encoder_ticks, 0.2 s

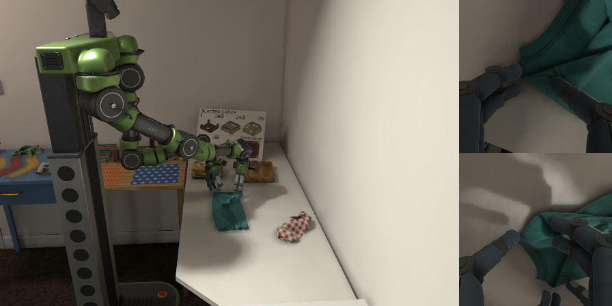R joints -40 47 30 26 -52 138, 563 231 36, -10 -8 -99, -31 -95 11, 35, tips 0 -26 146, 12 25 147, -12 26 147. L joints 14 -11 112 39 -84 108, 441 237 36, 8 0 -100, 52 -85 4, 30, tips 0 24 145, 12 -23 147, -12 -23 146. Torso joints 641. Base. Camera 427 -1431 914, 5 92 -38, 100 -5 0
1594,2586,2394,2339,1451,3621,35,0,-26,146,12,25,147,-12,26,147,2206,1928,3320,2492,1096,3274,30,0,24,145,12,-23,147,-12,-23,146,641,0,0,2048

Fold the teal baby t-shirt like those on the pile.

1593,2636,2269,2367,1520,3577,36,0,-27,146,12,25,147,-12,25,147,2208,1927,3299,2494,1113,3258,29,0,24,145,12,-23,147,-12,-22,146,641,0,0,2048
